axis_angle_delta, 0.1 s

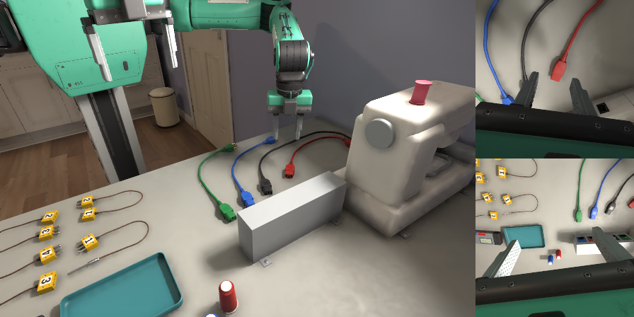R 578 -5 361, 0 0 -100, 0 100 0, 110. L 621 335 120, -1 -1 -100, 66 75 -1, 48. Camera 1073 -150 466, -69 48 -54, 60 80 -5

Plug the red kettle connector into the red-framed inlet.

right position: 0.0 0.0 0.0; rotation: 0.91 -0.41 0.04 0.1
left position: 2.0 -0.5 -3.3; rotation: -0.01 -0.06 -1.00 7.5
